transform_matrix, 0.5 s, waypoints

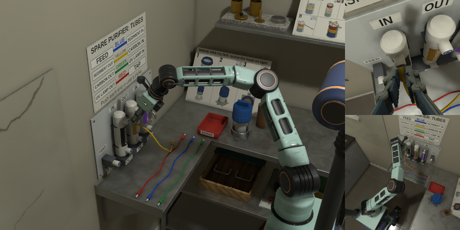R 693 -33 272, 55 -2 -83, -4 -100 -1, 13. Base. Camera -30 1148 1189, 36 -76 -54, -90 -43 0
matrix: 0.834 -0.045 0.550 0.693 -0.041 -0.999 -0.019 -0.033 0.550 -0.007 -0.835 0.272; gripper: 0.013
base: 0.000 0.000 0.000

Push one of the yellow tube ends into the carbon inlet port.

matrix: 0.826 -0.045 0.562 0.695 -0.035 -0.999 -0.028 -0.034 0.563 0.003 -0.826 0.271; gripper: 0.000
